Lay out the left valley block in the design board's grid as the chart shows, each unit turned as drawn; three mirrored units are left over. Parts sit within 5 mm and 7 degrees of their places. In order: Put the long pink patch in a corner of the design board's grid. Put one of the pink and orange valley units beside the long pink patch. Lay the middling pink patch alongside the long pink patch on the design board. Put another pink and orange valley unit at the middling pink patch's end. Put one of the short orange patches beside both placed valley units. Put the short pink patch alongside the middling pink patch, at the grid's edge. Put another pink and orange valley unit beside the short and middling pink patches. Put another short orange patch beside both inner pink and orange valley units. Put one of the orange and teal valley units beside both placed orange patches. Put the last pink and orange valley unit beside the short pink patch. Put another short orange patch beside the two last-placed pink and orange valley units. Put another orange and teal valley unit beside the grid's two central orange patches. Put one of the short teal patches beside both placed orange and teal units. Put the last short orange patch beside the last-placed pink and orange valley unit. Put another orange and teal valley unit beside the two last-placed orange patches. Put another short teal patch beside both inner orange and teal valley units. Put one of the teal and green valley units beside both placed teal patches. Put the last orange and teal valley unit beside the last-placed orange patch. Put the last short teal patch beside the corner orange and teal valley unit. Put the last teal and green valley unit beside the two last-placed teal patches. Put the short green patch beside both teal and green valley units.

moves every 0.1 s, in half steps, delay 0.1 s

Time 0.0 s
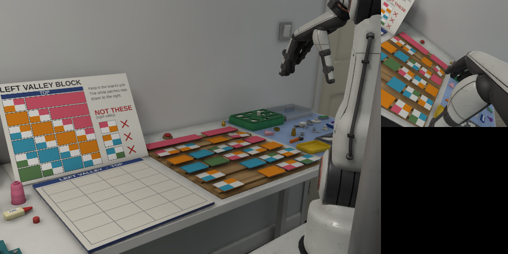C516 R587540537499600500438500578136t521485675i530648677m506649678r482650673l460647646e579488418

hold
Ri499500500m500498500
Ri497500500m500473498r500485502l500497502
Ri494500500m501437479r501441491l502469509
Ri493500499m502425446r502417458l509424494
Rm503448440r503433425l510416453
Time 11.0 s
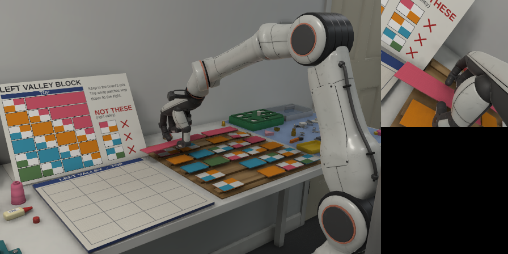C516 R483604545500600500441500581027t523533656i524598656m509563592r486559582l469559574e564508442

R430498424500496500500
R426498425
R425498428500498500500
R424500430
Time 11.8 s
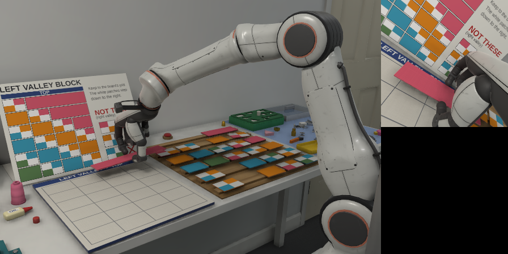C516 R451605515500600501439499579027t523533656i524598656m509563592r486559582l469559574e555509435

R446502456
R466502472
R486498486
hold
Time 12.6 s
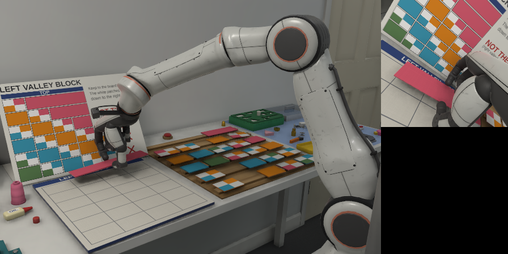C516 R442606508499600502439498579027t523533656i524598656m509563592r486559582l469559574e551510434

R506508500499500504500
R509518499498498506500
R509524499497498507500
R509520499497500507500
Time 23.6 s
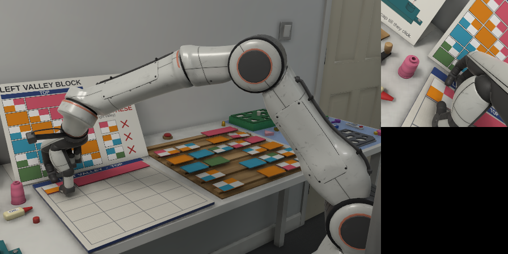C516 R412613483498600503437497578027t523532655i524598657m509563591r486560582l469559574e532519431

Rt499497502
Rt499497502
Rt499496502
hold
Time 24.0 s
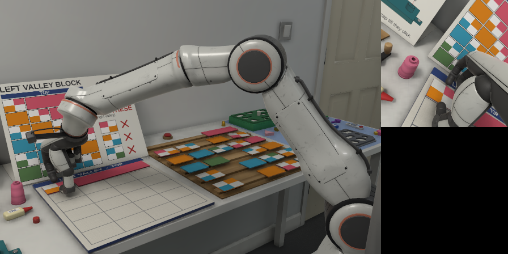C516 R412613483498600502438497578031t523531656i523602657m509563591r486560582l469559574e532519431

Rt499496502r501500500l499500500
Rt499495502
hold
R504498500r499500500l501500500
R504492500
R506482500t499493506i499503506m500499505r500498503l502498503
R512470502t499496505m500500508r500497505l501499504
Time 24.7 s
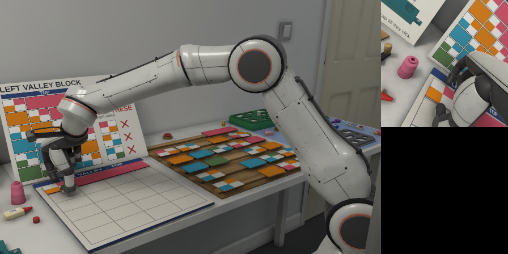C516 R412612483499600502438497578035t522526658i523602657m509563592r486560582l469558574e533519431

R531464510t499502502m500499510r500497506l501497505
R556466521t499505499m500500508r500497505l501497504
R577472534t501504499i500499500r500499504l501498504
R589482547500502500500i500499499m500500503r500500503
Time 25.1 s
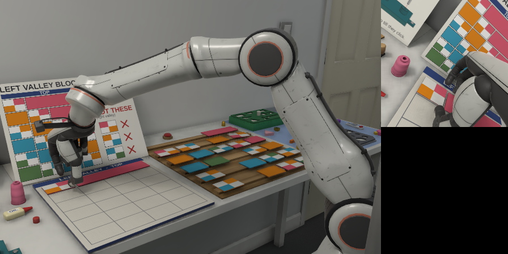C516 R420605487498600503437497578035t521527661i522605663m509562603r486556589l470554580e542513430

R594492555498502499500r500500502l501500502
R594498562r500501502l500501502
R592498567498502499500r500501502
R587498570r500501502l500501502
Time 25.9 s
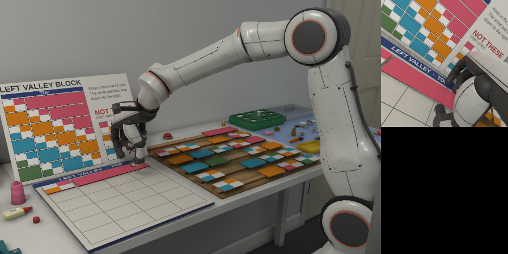C516 R458604516498600501439498579033t522528661i522604662m509562605r486557594l470555585e561506433

R578498581501502498500
R577498583
R577498585501502498500
R574498586
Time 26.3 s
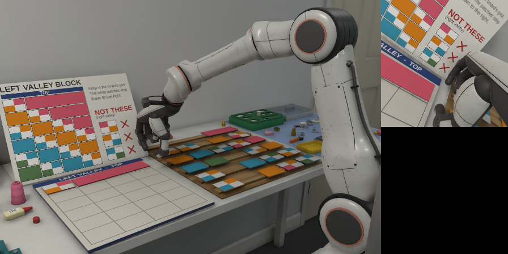C516 R474604533499600501439499579033t522528661i522604662m509562605r486557594l470555585e564507438

R574500586499502497500
R570498585
R572498587501502498500
R568498586
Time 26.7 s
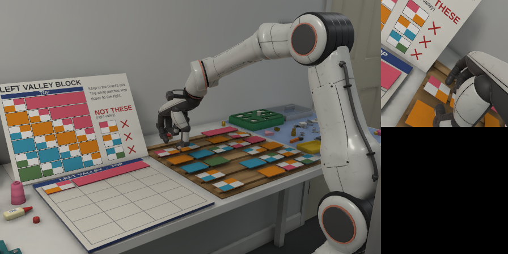C516 R489604553500600499440500580033t522528661i522604662m509562605r486557594l470555585e565510447

R567498588500502500500
R568498590
R567500588
R565498587503502499500
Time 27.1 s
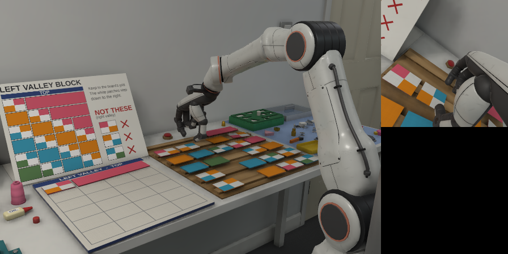C516 R503604572500600498440501580033t522528661i522604662m509562605r486557594l470555585e566515459

R565500589
R564504591501502498500
R564506591
R560506589502502501500
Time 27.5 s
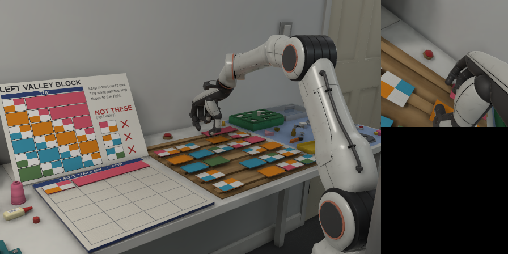C516 R517605592501600498441503581033t522528661i522604662m509562605r486557594l470555585e568526474

R558506584
R552508576502502501500
R538506553
R522502532503502499500
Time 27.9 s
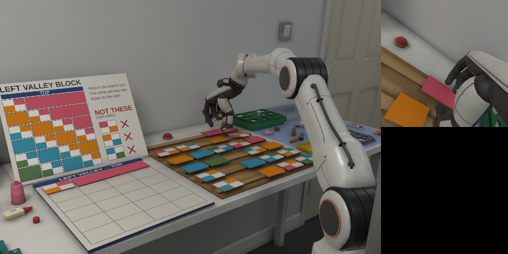C516 R528607610501600497442503581033t522528661i522604662m509562605r486557594l470555585e571540487

R510498514
hold
hold
hold
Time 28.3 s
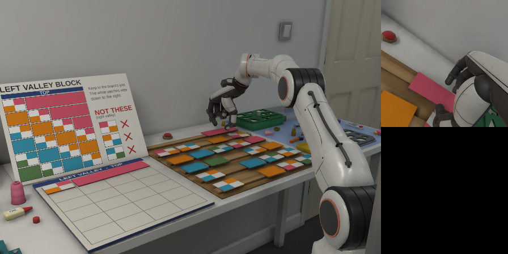C516 R530607613501600498442502582033t522528661i522604662m509562605r486557594l470555585e571542488

R499498497
hold
R497498497
hold
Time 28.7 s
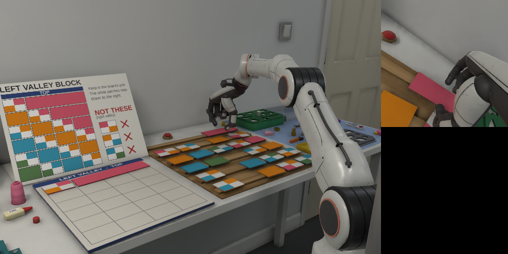C516 R530607613501600498442502582033t522528661i522604662m509562605r486557594l470555585e571542488

R497496497
hold
hold
R500508500
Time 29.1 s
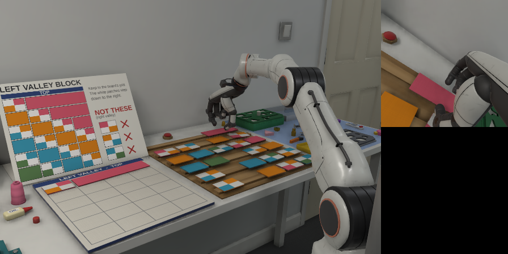C516 R530607613501600498442502582033t522528661i522604662m509562605r486557594l470555585e571542488

R499516502
R500520500
R501514498t501503495i501498495
R501510498t501505493i501496494
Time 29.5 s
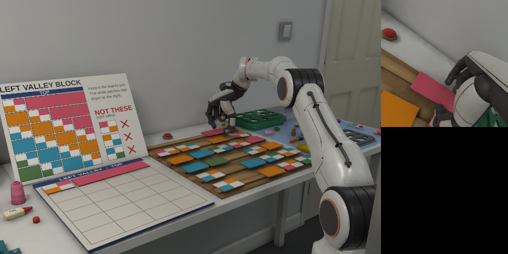C516 R530611613501600498442502582032t523529660i522603660m509562605r486557594l470555585e571542489

R501508498i501496496
R499508497t501503498i501496499
R499506497i501495500
Rt500499502i501495500
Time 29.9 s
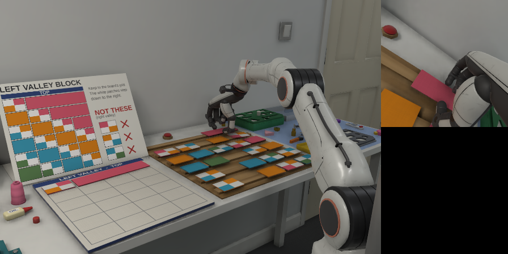C516 R529613613501600498442502582026t524533655i524598657m509562605r486557594l470555585e571543489

Rt499500502i500499499m500500499r500500499l500500499
Rt499503501i500498499m500500496r500500496l501500496
Rm500500495
R501500498t500504498i500497500m500500495r500500496l501501496
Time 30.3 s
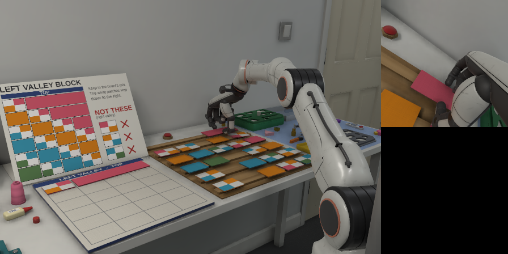C516 R529612613501600498442502582026t523532656i524597656m509562602r486557591l470556581e571542489

R501494498m500500496r500500496l501501496
R501486498m500500496r500500496
R495474496m500500496r500501496l500501497
R485466488m500500496r500501496l500501497
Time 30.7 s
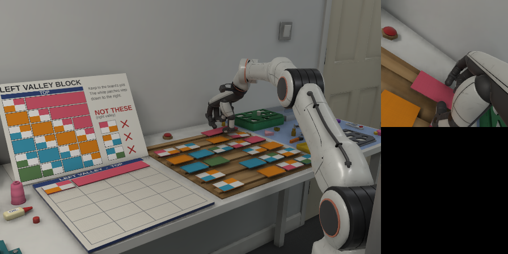C516 R529610613501600498442502582026t523533655i524598657m509562596r486557586l470557577e570542488

R464466471502500501500m500501496
R445468453r499501498l500501498
R431478433502498501500
R426488420502498501500r499502499
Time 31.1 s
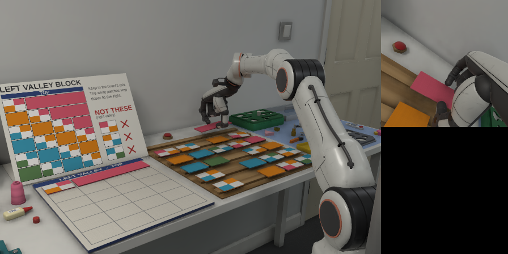C516 R518604604500600500442501582026t523533655i524598657m509563592r486558583l470558574e567532480

R426494414502498501500
R427496410501498503500
R432496408503498503500
R438498406
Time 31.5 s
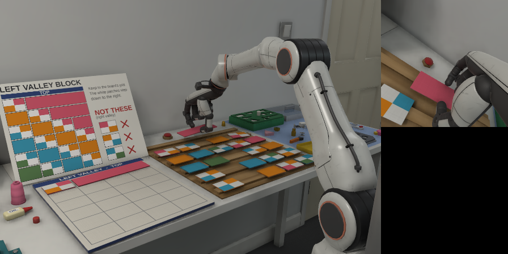C516 R503604585499600502441497581026t523533655i524598657m509563592r486560582l469558574e564520465

R440498404501498503500
R442498405501498503500
R443496403501498503500
R443496401501498503500
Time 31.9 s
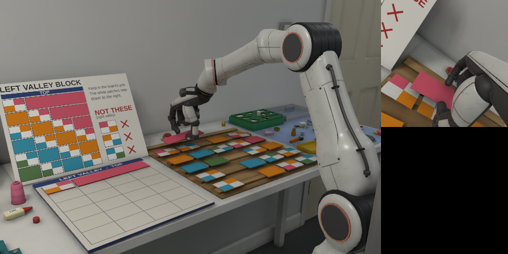C516 R490604564497600505441494580026t523533655i524598657m509563592r486560582l469558574e564512451

R446498400501498503500
R448498401501498503500
R447500398501498503500
R447500398501498503500
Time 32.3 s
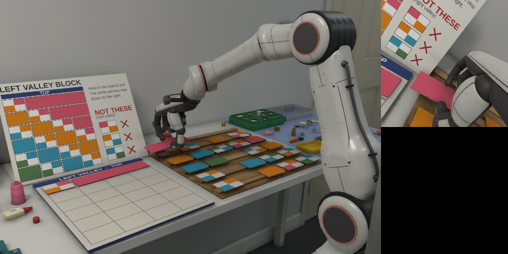C516 R478604542495600507440491580026t523533655i524598657m509563592r486560582l469558574e565507438

R450502400501498503500
R450504400501498503500
R451506398
R452508400499498502500
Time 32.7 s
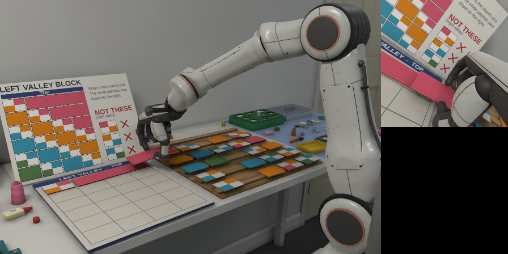C516 R468605521493599509440489579026t523533655i524598657m509563592r486560582l469558574e567504429

R457508406
R463508422500498500500
R477506448
R489504472499500502500
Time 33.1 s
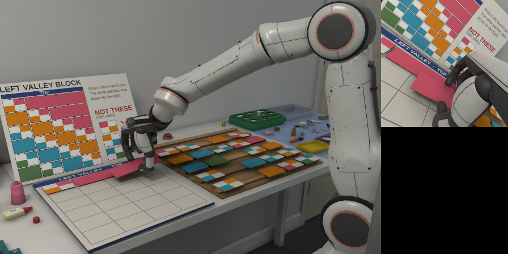C516 R460607505493599511439487578026t523533655i524598657m509563592r486560582l469558574e568504425

hold
R501500498
hold
hold
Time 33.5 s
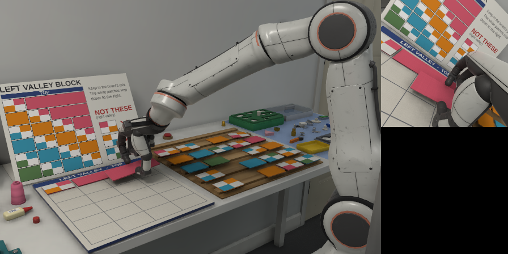C516 R459607503492599510439487578026t523533655i524598657m509563592r486560582l469558574e568504425

hold
hold
R504498501
R506498502
hold
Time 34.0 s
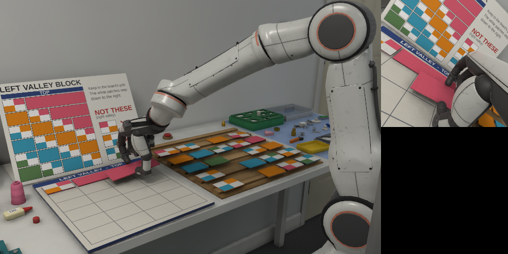C516 R460607504492599510439487578026t523533655i524598657m509563592r486560582l469558574e568504425

hold
hold
R503512499493500506500
R502524501490500509500
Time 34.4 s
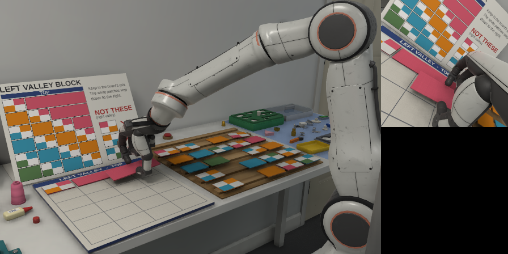C516 R460608503491599508439488578026t523533655i524598657m509563592r486560582l469558574e568504425

R504524501493500508500
R503514499
R503508499
R502508501t501503499i500498499
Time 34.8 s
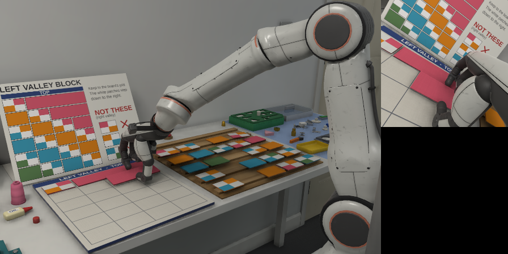C516 R460612503487599505440488579026t523533655i524598657m509563592r486560582l469558574e567504426

Rt500501500i500499500
Rt500499500i500501500
Rt500498500
Rt500497500i500503500
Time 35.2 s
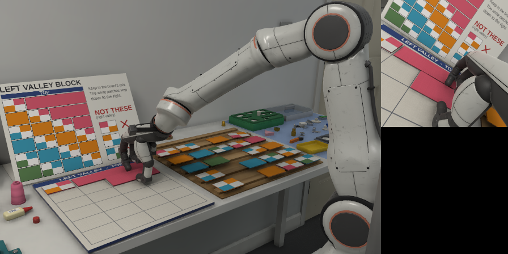C516 R460613503488599505440488579027t523533655i524598657m509563592r486560582l469558574e566504426

Rt499496502
Ri500502500
Rt499496503
hold
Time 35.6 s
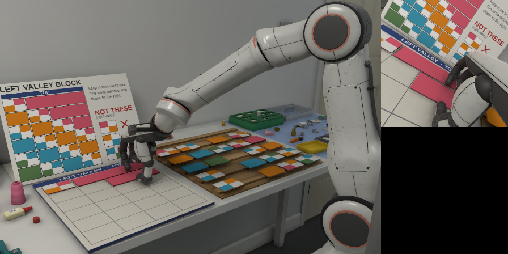C516 R459612504488599505440488579029t523532656i524601657m509563592r486560582l469558574e566504426

Rt499495502
Rt499494502r501500500l499500500
hold
Rt499494502
Rt499494502
R505496498t499493502r499500500l501500500
R505488498500502500500t498490507i498504506m500500502r499499502l501499502
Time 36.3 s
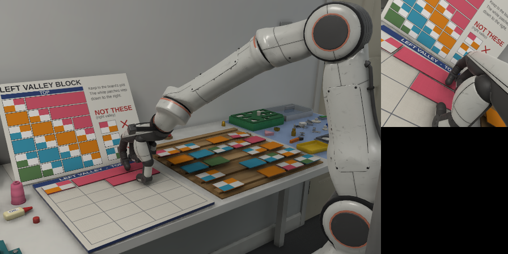C516 R459612504488599505440489579032t522529657i524601657m509563592r486560582l468558574e567504426

R508478501500506500500t499492506m500499507r499498506l500500504
R516470502500512500500t500495505i499502503m500500508r500499506l501498507
R538468506500528500500t499502501m500500508r500499506l501499504
R560468510500544500500t499506498m500500506r500498504l501500502
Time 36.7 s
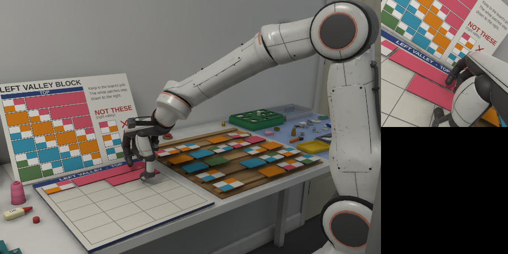C516 R464607504488599506449489585040t521522664i522605662m509562601r486558589l469556580e570503424

R579478513499560497500t501506497r500500503l500500502
R588488516500568496500t501504498m500500502r500500503
R594496519500572496500l500500502
R594500519498572495500l501500502
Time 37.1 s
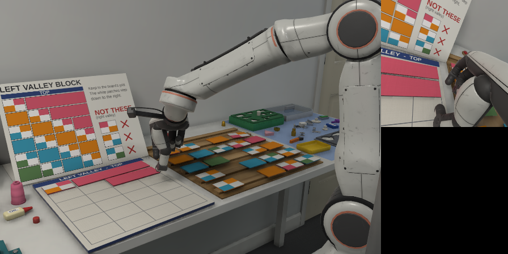C516 R482604508492599509494490599033t522528661i522605662m509562605r486557593l469557583e575502420

R594500519495574496500l501499501
R594500519495574496500l501499501
R594500519496572494500
R594502519496572494500
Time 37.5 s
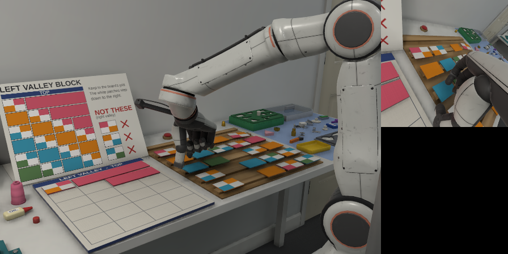C516 R502604512497600509547493588033t522529661i522605662m509562605r486557594l470556584e572503422

R594500519495572496500
R595500519494572498500
R595500519494572498500
R595502519494572500500
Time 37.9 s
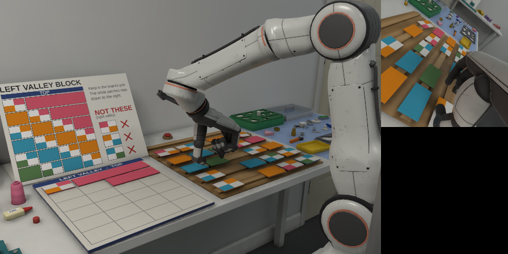C516 R523603516501600506585496552033t522529661i522605662m509562605r486557594l470556584e569504428

R597502520496574500500
R599500521496574500500
R596502517496572500500
R596502517496572500500
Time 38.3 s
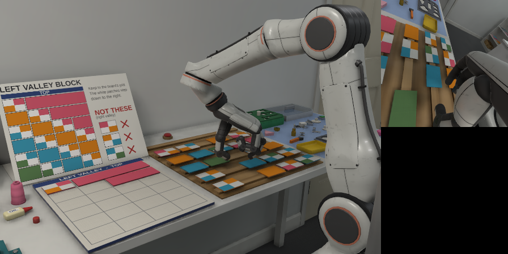C516 R543604521500600502600500500033t522529661i522605662m509562605r486557594l470556584e568506436

R596504517497572501500
R600506519497574501500
R598508518497572501500
R595508519500570500500
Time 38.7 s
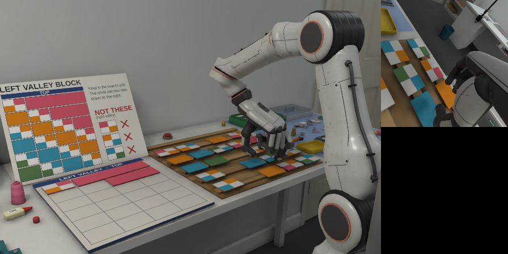C516 R564605525499600501586501448033t522529661i522605662m509562605r486557594l470556584e570508446

R586510516500564500500
R570508512500552500500
R548506508500534500500
R525502503500518500500
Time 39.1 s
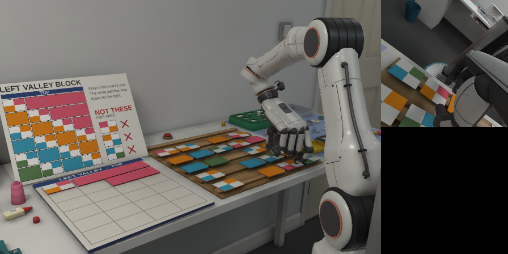C516 R579606528498600501559502419033t522529661i522605662m509562605r486557594l470556584e575511455

R509500499
R503500499
hold
hold
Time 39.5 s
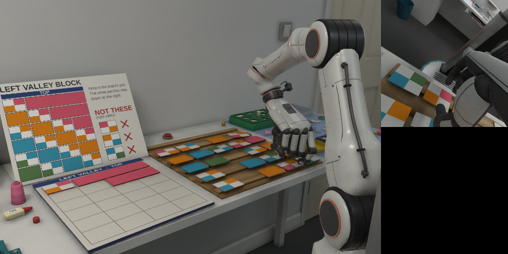C516 R580607528499600501557502418033t522529661i522605662m509562605r486557594l470556584e576512455

hold
hold
R499498497
hold
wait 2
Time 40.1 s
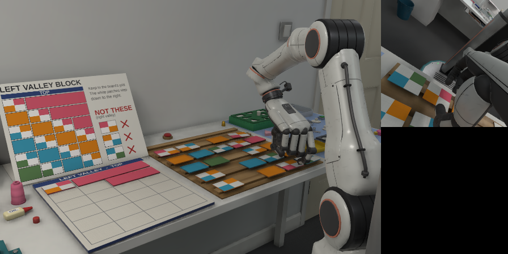C516 R580607528499600501557502418033t522529661i522605662m509562605r486557594l470556584e576512455

R501510498
R499522497
R499522497
R501516498t501502495i501497495
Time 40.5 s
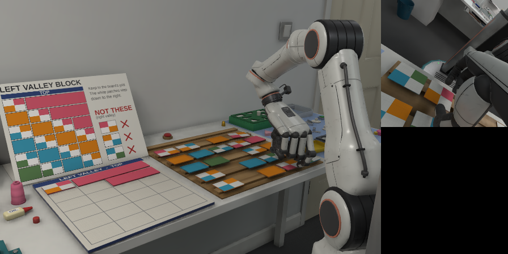C516 R579610528499600501557501418033t522529661i522605662m509562605r486557594l470556584e575512456

R502512501t502505494i502495494
R500508500i501495496
R501506498t501503498i501496499
R501506498i500495500
